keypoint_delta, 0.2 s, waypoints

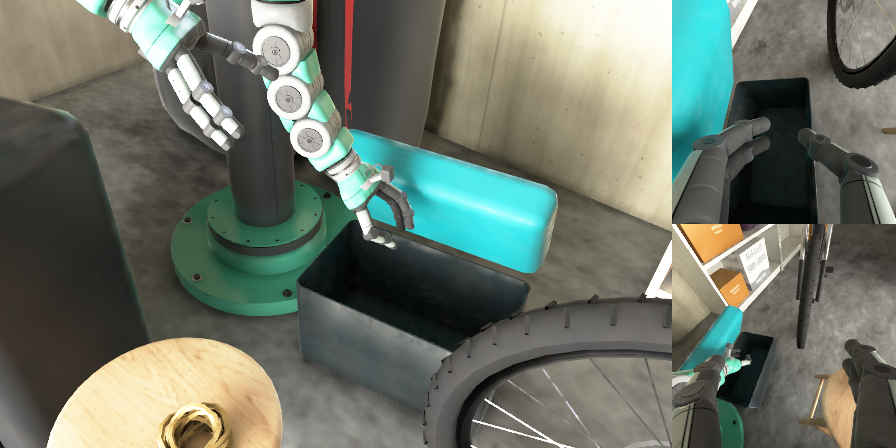R -104 326 634, 75 64 -15, -23 4 -97, 126, tips 0 -75 146, 12 74 147, -12 74 147. L 114 680 807, 61 76 -21, -51 17 -84, 30, tips 0 24 146, 12 -23 147, -12 -23 147. Camera 1114, 0 63 77, 100 0 0

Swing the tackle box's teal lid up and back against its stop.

R500500500 L519532531500499496504497504i500500500m500500500
